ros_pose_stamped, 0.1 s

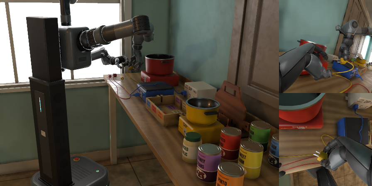R 402 -213 155, -22 63 -75, 15 -74 -66, 18, tips 17 30 123, 25 66 125, 6 64 124, -14 43 56. L 468 -79 140, -45 -81 -37, -65 58 -49, 24, tips 17 -19 123, 26 -74 125, 6 -44 75, -13 -40 66. Base. Camera -988 -1452 574, 73 61 -31, 65 -76 1
right_pose: {position: {x: 0.4022, y: -0.2128, z: 0.1546}, orientation: {x: -0.928, y: -0.110, z: 0.077, w: 0.346}}
right_gripper: {position: 0.0183}
right_thumb: {thumb_x: 0.0167, thumb_y: 0.0301, thumb_z: 0.1232}
right_index: {index_x: 0.0252, index_y: 0.0656, index_z: 0.1252}
right_middle: {middle_x: 0.0056, middle_y: 0.0641, middle_z: 0.1242}
right_ring: {ring_x: -0.0136, ring_y: 0.0429, ring_z: 0.0563}
left_pose: {position: {x: 0.4682, y: -0.0789, z: 0.1395}, orientation: {x: 0.209, y: -0.799, z: 0.407, w: 0.389}}
left_gripper: {position: 0.0238}
left_thumb: {thumb_x: 0.0167, thumb_y: -0.0186, thumb_z: 0.1234}
left_index: {index_x: 0.0260, index_y: -0.0738, index_z: 0.1249}
left_middle: {middle_x: 0.0056, middle_y: -0.0440, middle_z: 0.0749}
left_ring: {ring_x: -0.0131, ring_y: -0.0404, ring_z: 0.0664}
base: {forward: 0.0000, left: 0.0000, turn_left: 0.000}

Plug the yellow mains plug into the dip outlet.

right_pose: {position: {x: 0.3844, y: -0.2542, z: 0.1806}, orientation: {x: -0.948, y: -0.062, z: 0.064, w: 0.307}}
right_gripper: {position: 0.0027}
right_thumb: {thumb_x: 0.0247, thumb_y: 0.0741, thumb_z: 0.0992}
right_index: {index_x: 0.0232, index_y: 0.0376, index_z: 0.1122}
right_middle: {middle_x: 0.0056, middle_y: 0.0421, middle_z: 0.1122}
right_ring: {ring_x: -0.0134, ring_y: 0.0421, ring_z: 0.0560}
left_pose: {position: {x: 0.4682, y: -0.0787, z: 0.1395}, orientation: {x: 0.209, y: -0.799, z: 0.407, w: 0.389}}
left_gripper: {position: 0.0242}
left_thumb: {thumb_x: 0.0164, thumb_y: -0.0179, thumb_z: 0.1234}
left_index: {index_x: 0.0260, index_y: -0.0732, index_z: 0.1249}
left_middle: {middle_x: 0.0056, middle_y: -0.0440, middle_z: 0.0750}
left_ring: {ring_x: -0.0132, ring_y: -0.0404, ring_z: 0.0665}
